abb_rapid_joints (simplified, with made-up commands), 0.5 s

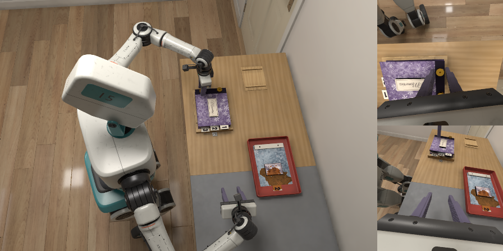R joints 0 62 14 112 -77 88 -53, 397 -301 908, 19 64 -74, 96 -29 0, 54. L joints 87 45 -89 96 -92 90 -139, 490 225 864, 0 0 -100, 18 98 0, 35. Torso joints 311. Base. Camera 108 -504 2193, 17 39 -91, 93 -37 1
T_ROB_R: MoveAbsJ [0.4,62.1,13.7,112.0,-77.3,87.7,-52.6], v10, fine, tool0;
T_ROB_R: g_MoveTo 53.9;
T_ROB_L: MoveAbsJ [87.2,44.7,-88.6,95.6,-92.2,89.6,-139.4], v10, fine, tool0;
T_ROB_L: g_MoveTo 34.8;
Set_torso [311.4];
Set_base [0.0,0.0,0.0];

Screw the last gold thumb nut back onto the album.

T_ROB_R: MoveAbsJ [0.4,62.4,13.7,112.1,-77.1,87.7,-52.4], v10, fine, tool0;
T_ROB_L: MoveAbsJ [87.1,44.9,-88.2,95.9,-92.3,89.7,-77.1], v10, fine, tool0;
Set_torso [309.9];
